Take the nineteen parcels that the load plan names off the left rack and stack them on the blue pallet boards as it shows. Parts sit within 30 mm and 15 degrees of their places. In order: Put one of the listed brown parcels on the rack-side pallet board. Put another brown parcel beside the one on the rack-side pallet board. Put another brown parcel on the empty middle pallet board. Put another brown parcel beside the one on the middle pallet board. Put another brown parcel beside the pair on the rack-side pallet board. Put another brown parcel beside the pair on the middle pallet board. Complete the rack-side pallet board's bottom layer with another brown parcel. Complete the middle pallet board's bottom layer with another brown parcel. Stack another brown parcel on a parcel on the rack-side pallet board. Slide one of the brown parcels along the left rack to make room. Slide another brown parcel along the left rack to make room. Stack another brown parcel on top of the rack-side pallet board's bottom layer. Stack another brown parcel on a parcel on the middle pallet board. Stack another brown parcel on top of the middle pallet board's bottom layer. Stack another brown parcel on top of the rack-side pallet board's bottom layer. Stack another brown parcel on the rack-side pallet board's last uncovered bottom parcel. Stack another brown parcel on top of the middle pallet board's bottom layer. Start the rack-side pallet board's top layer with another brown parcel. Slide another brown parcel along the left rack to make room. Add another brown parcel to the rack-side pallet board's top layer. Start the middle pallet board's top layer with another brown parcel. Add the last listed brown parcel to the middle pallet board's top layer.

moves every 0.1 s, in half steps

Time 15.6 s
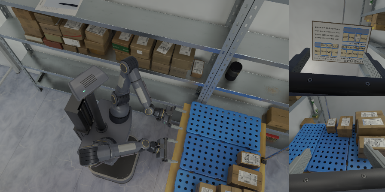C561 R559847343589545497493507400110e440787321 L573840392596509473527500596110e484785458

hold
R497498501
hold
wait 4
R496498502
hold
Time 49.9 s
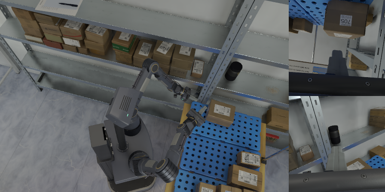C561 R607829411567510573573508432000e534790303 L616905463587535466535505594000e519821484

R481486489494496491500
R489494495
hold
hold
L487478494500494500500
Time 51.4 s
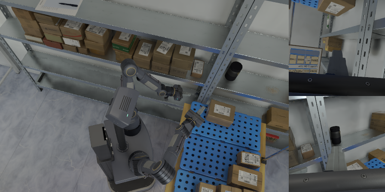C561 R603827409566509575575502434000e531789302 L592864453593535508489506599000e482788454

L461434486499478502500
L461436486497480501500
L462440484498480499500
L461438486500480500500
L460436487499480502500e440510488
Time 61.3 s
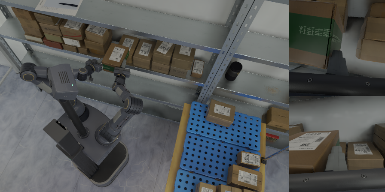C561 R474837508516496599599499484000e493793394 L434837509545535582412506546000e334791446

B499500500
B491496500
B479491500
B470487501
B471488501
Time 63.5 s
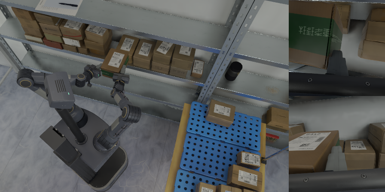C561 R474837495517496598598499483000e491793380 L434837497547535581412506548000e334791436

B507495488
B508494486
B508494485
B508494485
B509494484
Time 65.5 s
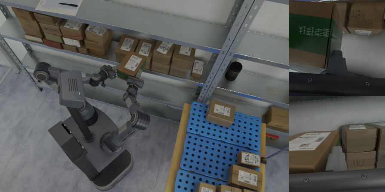C561 R503837487532496595595499468000e503793370 L464837494558535573420506560000e355791448

B508494486
B508494485
B508494484
B509494484
B509494485
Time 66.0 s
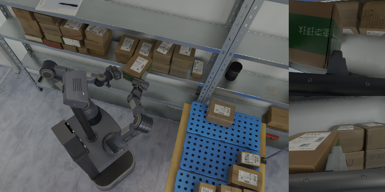C561 R512837483536496593593499464000e507793366 L473837492562535570423506564000e364791452

B508494486
B507494486
B506495487
B506496490
B505497492
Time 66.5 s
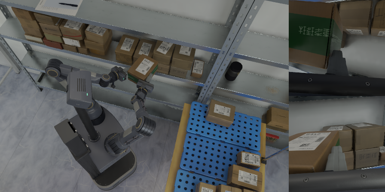C561 R521837478541496591591499459000e510793362 L483837489565535567427506568000e371791455

B503498495
B501499497
hold
B502499497
B503498495
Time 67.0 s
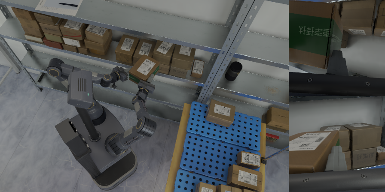C561 R524837477542496591591499458000e511793361 L486837489566535566428506569000e373791455

B504497492
B505496491
B507495488
B508495487
B508494485
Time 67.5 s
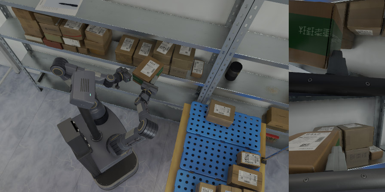C561 R531837473545496589589499454000e514793358 L493837486569535564430506571000e379791457

B508494485
B508493484
B509494484
B509494485
B508495486
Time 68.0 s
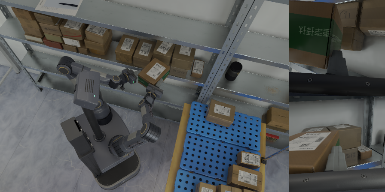C561 R541837467550496586586499450000e517793353 L504837482572535560434506575000e388791460

B506495488
B506495489
B505496491
B503498494
B502499496
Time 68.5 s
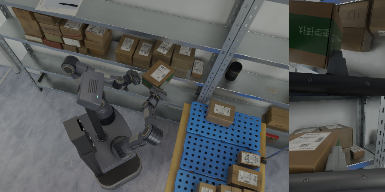C561 R547837463553496584585499447000e519793350 L511837480574535557437506578000e394791461

hold
B501499498
B502498496
B504497493
B505496491
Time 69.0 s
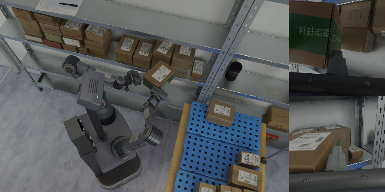C561 R548837462554496584584499446000e520793349 L512837479575535557438506578000e397791462

B506496489
B507495487
B508494486
B508494485
B509494484
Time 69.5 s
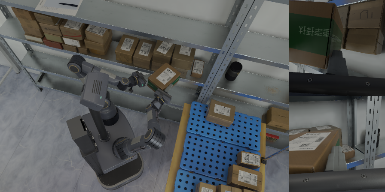C561 R557837456558496581581499442000e522793345 L521837474577535553442506581000e404791463

B509494484
B509493485
B508494485
B507495486
B506496488
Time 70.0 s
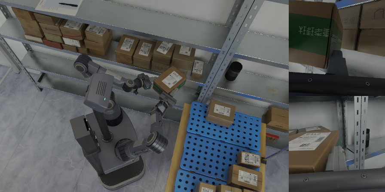C561 R566837448563496578578499437000e525793340 L531837469580535548446506584000e414791464

B505496491
B504497494
B502498496
hold
B501499498
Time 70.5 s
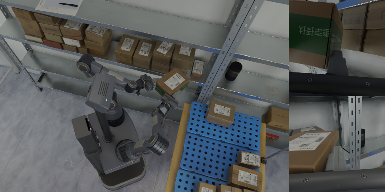C561 R569837446564496576577499436000e526793337 L535837467581535547448506585000e417791464

B502499496
B504498494
B505497492
B506495490
B507495487
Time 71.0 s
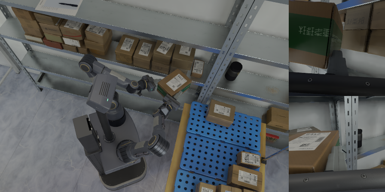C561 R572837443566496575575499434000e527793335 L539837465582535545450506586000e421791465

B508494486
B508494485
B508494485
B508494484
B509494484
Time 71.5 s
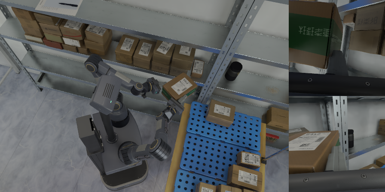C561 R580837435570496571571499430000e529793330 L548837458585535540455506589000e430791465

B508494485
B507494486
B506495488
B506496490
B505497493
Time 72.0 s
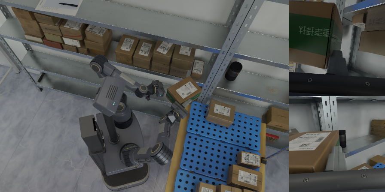C561 R586837427573496568568499427000e530793325 L555837453586535537459506591000e438791464

B503498495
hold
B501499498
B502499497
B503498494
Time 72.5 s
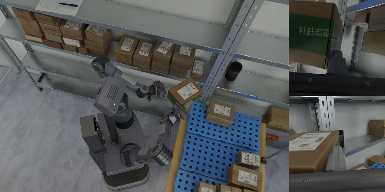C561 R588837425574496567567499426000e531793324 L557837451587535535460506592000e440791464

B505496491
B506495488
B507495487
B508494485
B509494485
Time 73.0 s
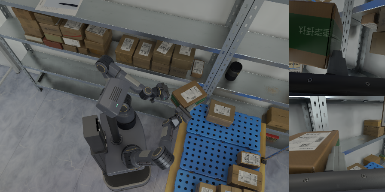C561 R592837419576496564564499423000e532793320 L563837446588535532464506593000e447791464

B509494484
B508494485
B507494487
B506495489
B505496491
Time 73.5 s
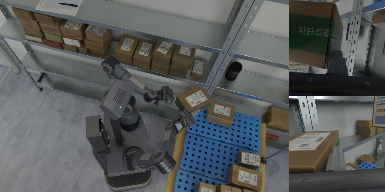C561 R599837410580496560560499420000e533793314 L571837438590535527469506595000e456791462

B504498493
hold
hold
hold
hold
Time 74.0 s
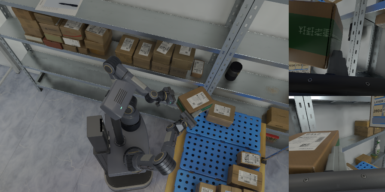C561 R601837408581496559559499419000e533793313 L573837437590535526470506595000e458791462

hold
R474496524 L515496479
R486506517501496498500 L526506479499512497500
R502522508499502497500 L542522481499518497500
R519540501499508497500 L566540478501526496500
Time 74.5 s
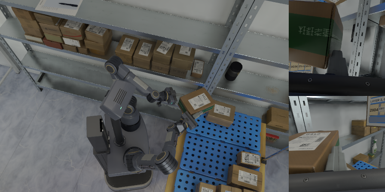C561 R604841407583496555555499417000e536795314 L577840437591535522475506597000e461790462

R531554494501514498500 L585554476499530497500
R538562490501516498500 L594562472499532497500
R539562493499516497500 L594562472499532497500
R539562493499518497500 L592564468498534499500
R538560494501518498500 L589562469498532499500
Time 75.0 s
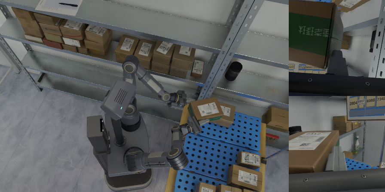C561 R619857399593496535535499406000e552804322 L600857435594534500497506600000e487787461

R539562496502518497500 L589566466498532499500
R541560497501516496500 L587564465498532499500
R541560497499518497500 L588564463498532499500
R540558498499518497500e543556544 L586562462498532499500
R543560498502518497500e540560547 L586562462498532499500
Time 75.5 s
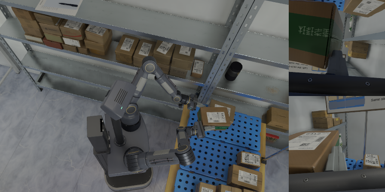C561 R632873393599496516516498401000e565819330 L620873432592534481518507598000e515798469

R543558501502518497500 L586562459498532499500
R544560499501518496500 L587562458498532499500
R542560502499518497500 L582562459498532499500
R534562507499514497500 L568564461498526499500
R524564511501510498500 L550568466498520499500e550628547
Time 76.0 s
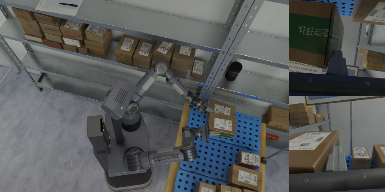C561 R646892388600496494494498400000e574835339 L643892428585534461539506592000e535825483

R511568515 L527572468498514499500
R501570520 L509572472
R495572521 L499572473
R497572522 L498574474
R497574522 L498576474
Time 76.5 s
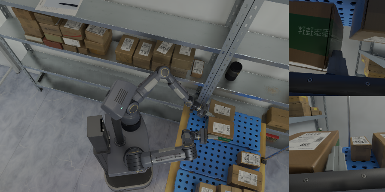C561 R648910388600496492491498400000e578852345 L646910428584534459542506591000e542845488

R497572522 L500574476
R500562522e501560527 L503564475
R504550522e498550528 L507552476
R503536521 L505538475
R499524519 L501524474
